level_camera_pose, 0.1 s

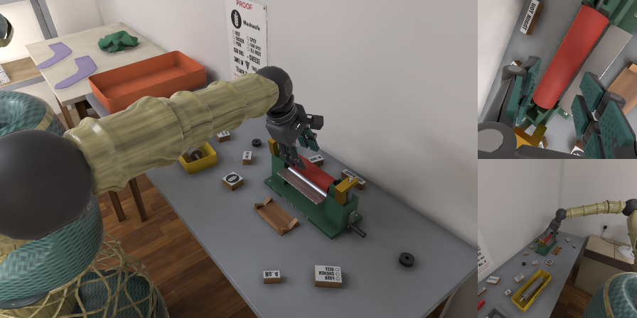R 119 556 733, 34 91 24, -61 41 -68, 48. Camera 722, -4 61 79, 100 6 0
R530639433534591524439541432048

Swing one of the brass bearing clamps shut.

R529637436532592522450536421048
